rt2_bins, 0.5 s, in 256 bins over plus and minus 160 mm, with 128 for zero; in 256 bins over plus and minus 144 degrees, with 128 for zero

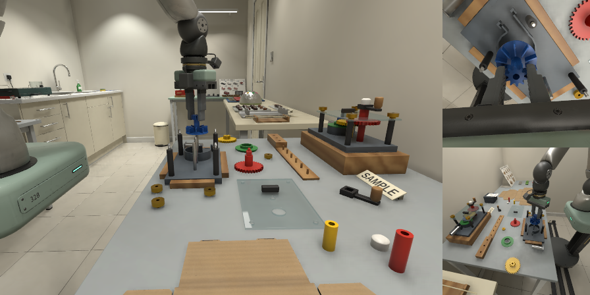R 419 236 937, -1 0 -100, 79 -61 -1, 26. Base. Camera 451 -409 1029, 5 96 -28, 100 -6 -1

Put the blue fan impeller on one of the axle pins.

0 128 128 123 128 128 128 217 128 128 128
